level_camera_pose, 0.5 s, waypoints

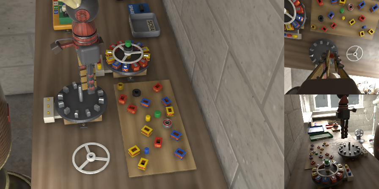R -123 838 842, 1 100 0, 35 -1 -94, 12. Camera 984, 3 72 70, 100 -4 0
R469710460501600500535499406012

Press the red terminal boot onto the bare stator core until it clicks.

R440714464500600500536500407007
